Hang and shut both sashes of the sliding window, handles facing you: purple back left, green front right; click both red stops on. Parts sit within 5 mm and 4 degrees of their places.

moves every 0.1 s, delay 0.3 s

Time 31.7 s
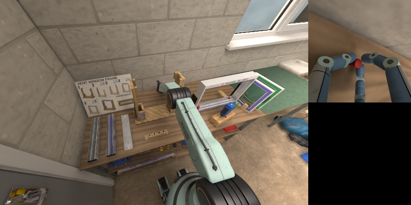C549 R532676455529565570593462496014t500484646i510506644m486510646e530589339

hold
hold
R500487499501502499500
R500471499502505497500
R501454498503508496500
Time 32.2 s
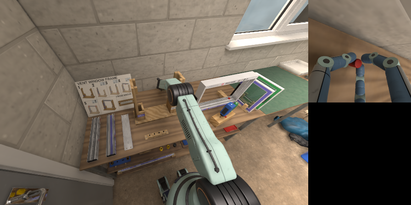C549 R532670454529566569593462497014t500484646i510506644m486510646e530583338

R504444497504509496500m502494498
R508439497505509497500
R511440497505509497500
R514439496504508498500
R518441495505507498500
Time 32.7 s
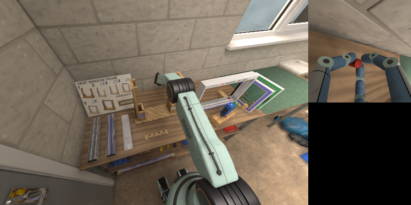C549 R533651454540561569590458485014t500484646i510506644m486509646e528573335

R523443494506506498500
R528446492506505498500
R534449488506504498500
R540456484506502498500
R546464480507501498500
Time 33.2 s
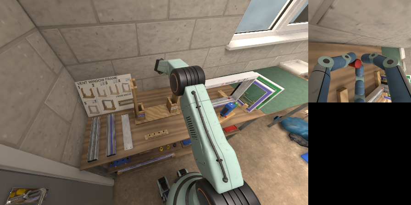C549 R542618451551552568585457469015t500484646i510506644m485509646e530555329

R549471476507500497500
R551480473505500496500
R554487470505499496500
R554492469504498496500
R554494467503498496500
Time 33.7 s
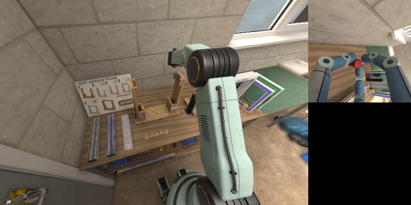C549 R565595442555541573582458461015t500484646i510506644m485509646e540535316

R553496466502498497500
R553497465502497497500
R553496465501497496500
R552495465500498496500
R550494466500498497500
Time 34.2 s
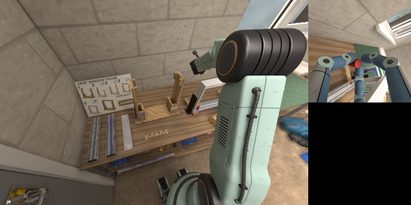C549 R595589425554531578581456461015t500484646i510506644m485509646e551523303

R550495466499497497500
R550496466498497497500
R548498467497498497500
R547501469496498497500
R545505471496497498500
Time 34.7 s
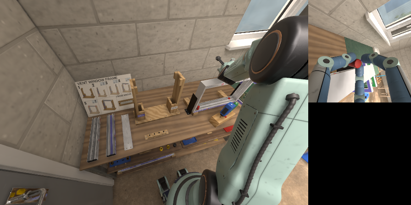C549 R624586406551527582580451466015t500484646i510506644m485509646e560517292

R544513475495496500500
R543521479493495501500
R540531486492493502500
R537540492491492504500
R534548498490490505500
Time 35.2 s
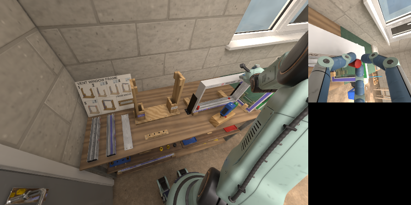C549 R649589389547532583581447475015t500484646i510506644m485509646e570517288

R530553504490489506500
R524556510490490506500
R517556516491492506500
R510556524491494506500
R504554530492496505500
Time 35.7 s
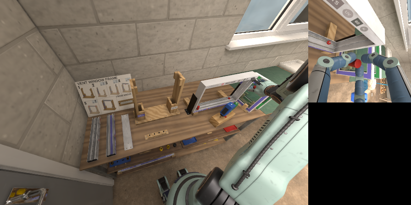C549 R668613386529549582587452498015t500484646i510506644m485509646e592530295

R497550531494498503500
R494546528496500501500
R493535520
R494523511500500500500
R497511504
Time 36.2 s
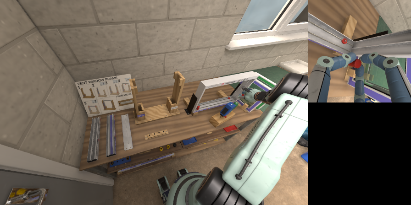C549 R672643399515564575591462515015t500484646i510506644m485509646e606553308

R499503501
hold
hold
R500504512
R500507523499500499500
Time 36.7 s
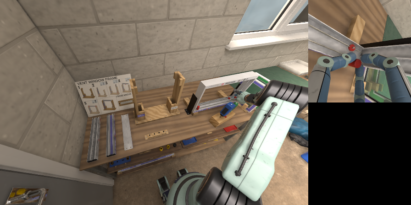C549 R670655404515565574591462515015t500484646i510506644m485509646e607562313

R501509527498500498500
R501508525
R500508515
R500508505
R500508501
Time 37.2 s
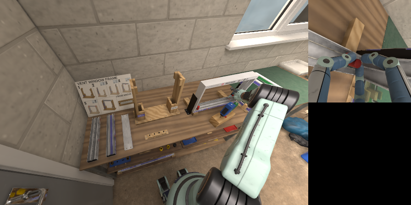C549 R670658414516567573591461516015t500484646i510506644m485509646e607569316

R500507500
R500504500
hold
hold
hold
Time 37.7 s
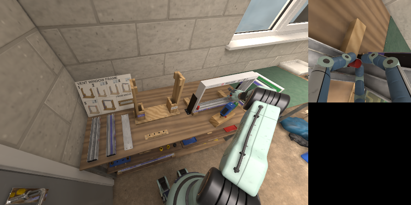C549 R670662416516567573591461516015t500484646i510506644m485509646e608575318

Rt500502499m502498499
Rt500501500m501500500
Rt500498500i502501500m498501500
Rt500496500i504502500m496502500
Rt500493500i507504501m494503500
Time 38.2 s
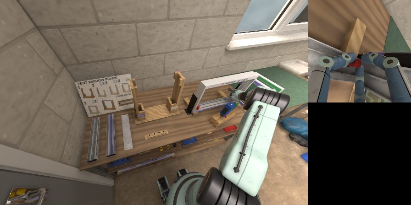C549 R670662416516566573591461516015t500483646i510506644m485509646e608575318

Rt500494500i508504502
Ri507504502m497501500
hold
Ri503502501
hold
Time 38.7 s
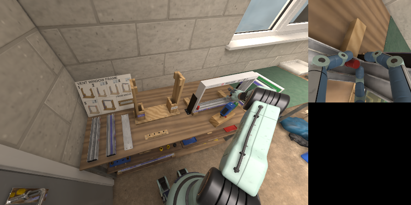C549 R670662416516566573591461516030t500476646i517510645m479512646e608575318

Rt500499501
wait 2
R500497497t500498500
R499492493
R497487489t500499500
R497484485t500501500
R498481481t500501500
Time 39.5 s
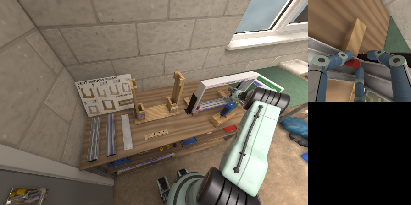C549 R670662416516566573591461516034t500475647i521512646m478512646e608574318

R499479477499498499500
R505477468500493495500
R512477459502489492500
R512481452503487490500
R507486448503486488500
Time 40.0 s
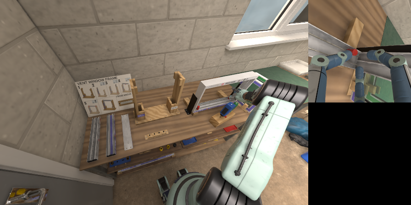C549 R669652407516566573590460517034t500475647i521512646m478512646e606561313

R503494447503485485500
R501502449503485484500
R500506459503488486500
R499507471502492490500
R499504485501496495500
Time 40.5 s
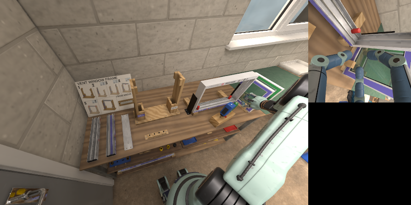C549 R673643381511559580573441534034t500475647i521512646m478512646e610548299

hold
hold
hold
hold
B499498500
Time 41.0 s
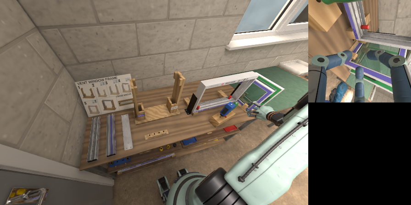C549 R673644368509554584558429539034t500475647i521512646m478512646e613546293

B498495500
B496491500
B495488500
B494484499
B492481499
R501501500 B491478500
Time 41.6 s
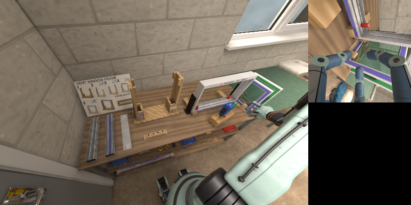C549 R673644368509554584558429539034t500475647i521512646m478512646e612546293

B490476500
B489473499
B487470499
B486468499
B486467499
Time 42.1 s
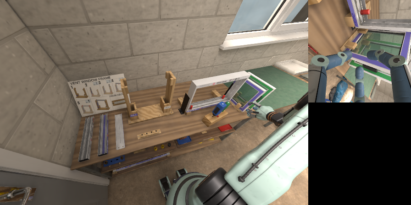C549 R673645368509554584558429539034t500475647i521512646m478512646e612546294

B486466499
B485464500
R500500500 B484462500
B484462499
B484462499
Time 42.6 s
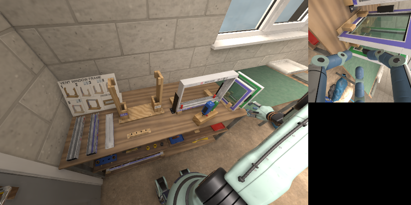C549 R673644367509554584558429539034t500475647i521512646m478512646e611546294

B484462499
B484462499
B485463499
B485464499
B486466499
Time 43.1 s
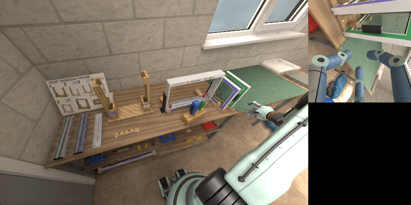C549 R673645367509554584558429539034t500475647i521512646m478512646e611546294

B486467499
B487469499
B488471500
B489474500
B490477499
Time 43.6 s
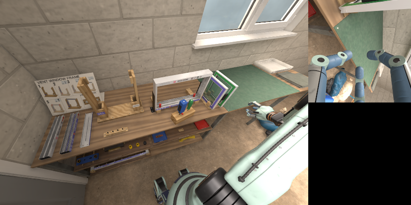C549 R673645367509554584558429539034t500475647i521512646m478512646e611546294

B491479499
B493482500
B494486500
B495489500
B497492500
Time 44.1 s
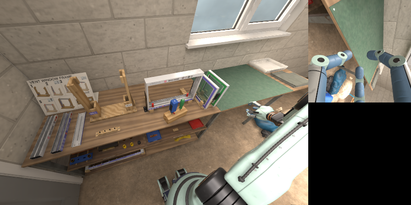C549 R673645368509554584558429539034t500475647i521512646m478512646e612546294

B499496500
hold
hold
hold
hold
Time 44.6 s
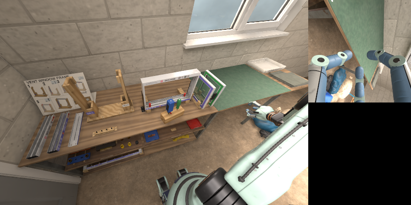C549 R673645368509554584558429539034t500475647i521512646m478512646e613546293

hold
hold
R495501501501497495500
R490502501502494488500
R483504502503492481500
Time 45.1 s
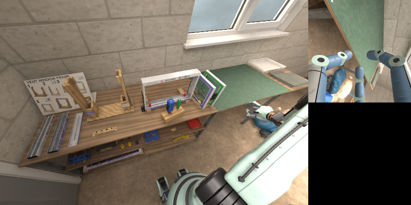C549 R673645368509554584558429539034t500475647i521512646m478512646e613546293

R478505503505490476500
R476505504505489473500
R476506503504489470500
R474506503504490469500
R472506503505490467500
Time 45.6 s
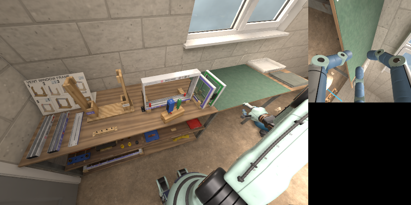C549 R665646369513544589527412540034t500475647i521512646m478512646e611546295

R470505504505491466500
R469505504505492465500
R468506503504492464500
R468506503504493463500
R467505504504495463500
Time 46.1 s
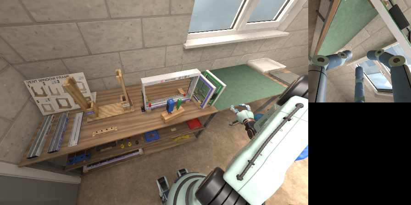C549 R650648371519525595464412531034t500475647i521512646m478512646e609550302

R466505504504496462500
R465505505504496462500
R466504508504497464500
R467504516504498469500
R470504524503498475500
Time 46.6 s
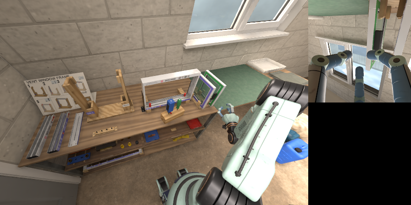C549 R632650372520503598412456519034t500475647i521512646m478512646e607561312

R479502525502499486500
R490500520
R496500511
R499500503500500500500
hold
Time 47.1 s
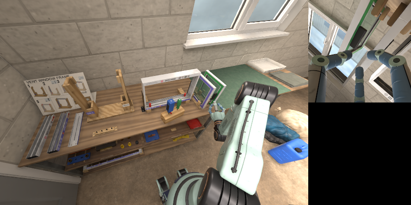C549 R617651382516490598401497515034t500475647i521512646m478512646e599571323

hold
Rt500510500i510505500m489507500
Ri519511502m480512502
Rt500507500i524514503m476514503
Ri524514501m477513501
Ri522512499m482511500
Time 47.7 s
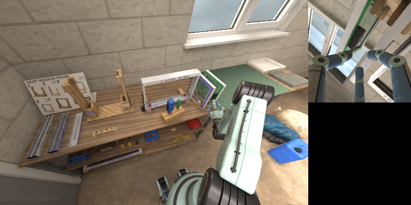C549 R616651384516490598401497515035t500477647i523513646m476513646e597571325

Ri518510498m485509499
Ri513508498m489507499
Ri510506499m490505499
Ri508505499m491505499
Ri508504499m492504499
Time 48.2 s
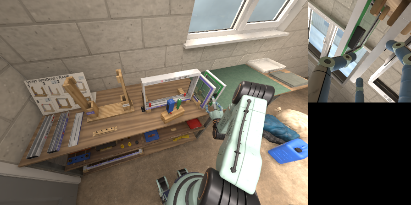C549 R616651384516490598401497515082t500484647i557533648m444532649e597571325

Ri507504498m495503499
Rm497502499
R499499502
R496497510
R493496519
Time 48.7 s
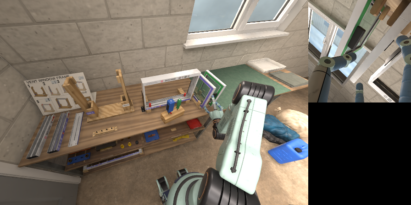C549 R616651384516490598401497515104t500484647i572541646m430540647e597571325

R491497525
R491499527
R492500527
R494500526
R496500525
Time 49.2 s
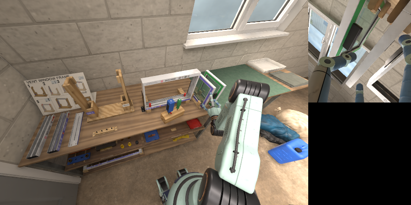C549 R614650391516490598401497515106t500484647i574543645m429541647e592570327

R498500523
R499500518
R500500512
R500500506
hold
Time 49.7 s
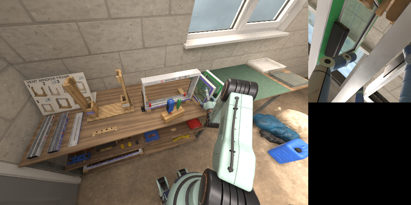C549 R611650406516489598401497515106t500484647i574543645m429541647e586572331

hold
hold
Rt500521491
Rt500533476
Rt500532470
Rt500525468
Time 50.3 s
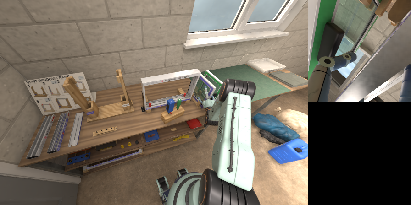C549 R611650409516490598401497515106t500484647i574543645m429541647e585573331

Rt500518467
Rt500517467m502493502
Rt500515468i500498501m504483505
Ri498495502m505477506
R497501498499501502500i497491503m506477506
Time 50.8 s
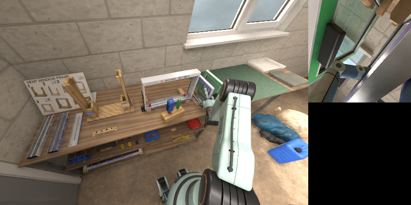C549 R611650409515489598401498515113t500519621i574544645m427549644e585573331

Ri495488504
R496501499i494485505
hold
R497500499
R498495499
R499489500
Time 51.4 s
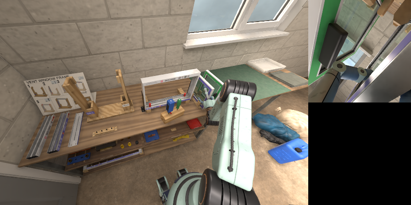C549 R611650409514488598401499514115t500520619i576545644m427550643e586573331

R501479500
R503471500i496497502
R505468500500503503500i492494504m504479505
R505469501i489490506m503479505
R503474501i488485507
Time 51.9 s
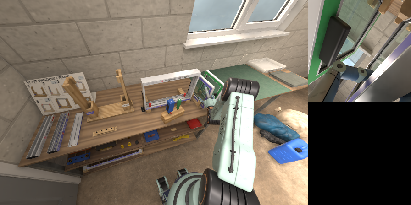C549 R612646409513490599401499513115t500520618i577545643m428549644e586569329

R503481501t500512474i489483507m503481504
R502490501t500513473i491485506
hold
hold
R503498489501499502500
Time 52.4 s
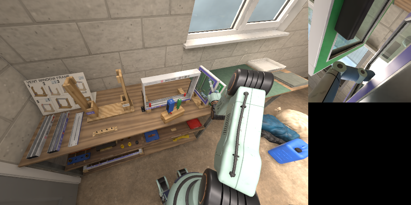C549 R614633410515491598401498515115t500521617i575548643m428547644e584557325

R507497477502498502500
R512496464503496502500
R514496456503494502500
R512495455502491502500
R507494459502488502500
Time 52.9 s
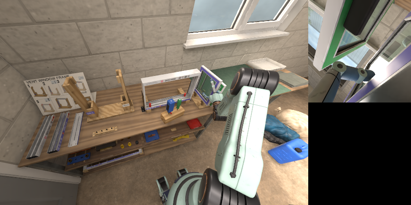C549 R616632405515491598401497514115t500521617i576548643m428547644e586556323

R499495472502484502500
R492497486502482502500
R488497497502482501500
R485498501501481501500
R484498504501481501500
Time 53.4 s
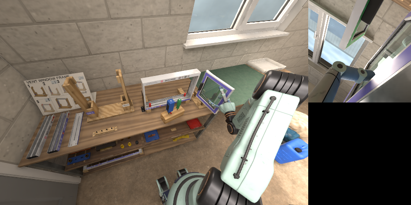C549 R619630384496489599400494495115t500521617i576548643m428547644e600553313

R484498507501482501500
R483498511501482501500
R481498513501482501500
R481498515500482500500
R482497516500483500500
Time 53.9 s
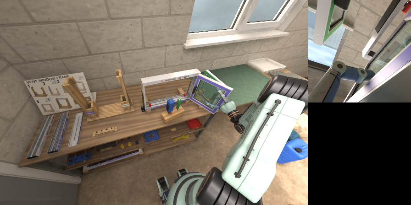C549 R611629385463487592408494462115t500521617i576548643m428547644e605556311

R484498513501486501500
R489498509501491501500
R494499505500495501500
R498499501500498502500
hold
